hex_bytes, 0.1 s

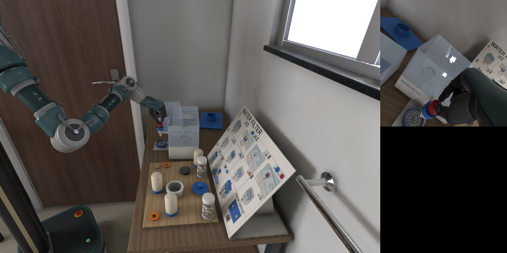R -146 474 917, 14 99 2, 98 -14 10, 0, tips 15 37 124, 16 57 126, 6 43 74, -10 40 66, -21 39 60. Base. Camera 628, 0 49 87, 100 0 0

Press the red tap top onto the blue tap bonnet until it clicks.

8017F5819800800800FF380080F8007FE7EE800800800800800800800800800800800800800
